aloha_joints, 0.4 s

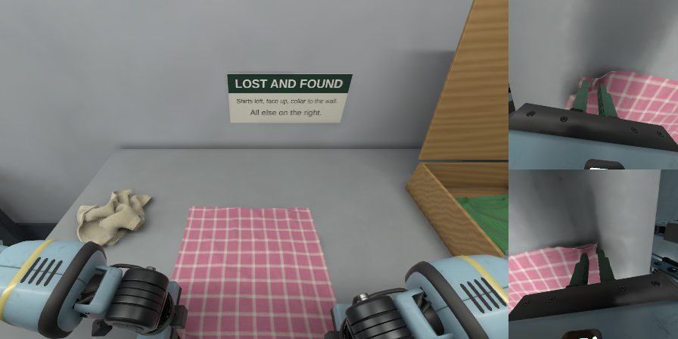R joints 93 43 -118 136 48 -74 13, 278 -169 25, 11 1 -99, -99 -1 -11, 18. L joints 93 44 -113 130 53 -73 5, 318 173 23, 10 1 -99, 99 1 10, 18. Torso joints 474. Base. Head 0 40. Camera 153 0 603, 77 0 -64, 0 -100 0
[1.623, 0.760, -1.979, 2.265, 0.929, -1.278, 0.095, 0.16, 1.630, 0.749, -2.057, 2.379, 0.838, -1.296, 0.221, 0.16, 0.474, 0.000, 0.000, 0.000, 0.001, 0.698]

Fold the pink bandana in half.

[1.609, 0.777, -1.995, 2.317, 0.947, -1.289, 0.117, 0.16, 1.628, 0.760, -2.053, 2.380, 0.918, -1.280, 0.189, 0.16, 0.474, 0.000, 0.000, 0.000, 0.001, 0.701]
